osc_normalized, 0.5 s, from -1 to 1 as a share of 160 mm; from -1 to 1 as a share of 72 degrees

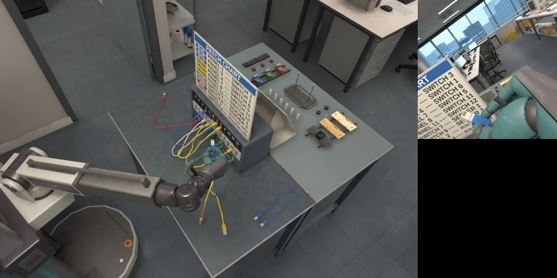R 544 -594 503, 60 74 -31, 77 -63 -1, 0, tips 18 37 122, 16 60 122, 7 32 70, -8 28 64, -17 31 56. Base. Camera 76 -991 1400, 44 40 -80, 67 -75 0

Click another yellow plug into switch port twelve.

[0.002, 0.006, -0.001, -0.001, -0.001, 0.002, 1.00, -0.029, -0.106, 0.069, -0.024, 0.100, 0.062, 0.000, 0.000, 0.000, 0.001, 0.000, -0.006, 0.003, 0.001, -0.007, 0.000, 0.000, 0.000]
